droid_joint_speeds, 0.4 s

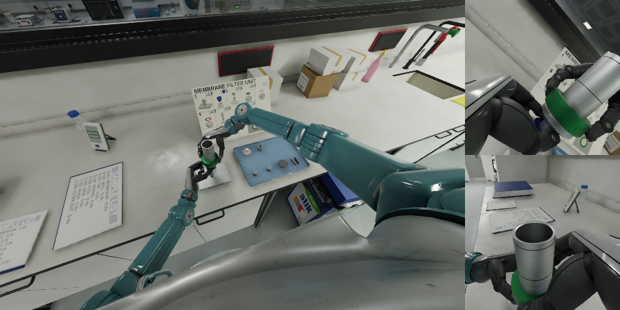R joints 58 23 -65 55 111 -64 -26, 486 -63 155, -50 40 -77, 63 78 -1, 62, tips 15 6 124, 21 83 125, 4 83 125. L joints 12 4 -42 67 33 18 68, 480 -55 112, 37 -93 -2, -93 -37 -1, 10, tips 16 -29 124, 16 -63 126, 7 -45 65. Torso joints 503. Base. Camera 92 -24 653, 59 -20 -78, -33 -95 0

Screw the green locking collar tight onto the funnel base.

[-0.21, 0.62, -0.30, 1.26, -1.09, 1.28, 2.05, 0.51, 0.000, 0.000, 0.000, 0.000, 0.000, 0.000, 0.000, 0.000, 0.000, 0.00, 0.00, 0.00, 0.00, 0.00, 0.00, 0.00, 1.00, 0.000, 0.000, 0.000, 0.000, 0.000, 0.000, 0.000, 0.000, 0.000, 0.000, 0.000, 0.000, 0.000]
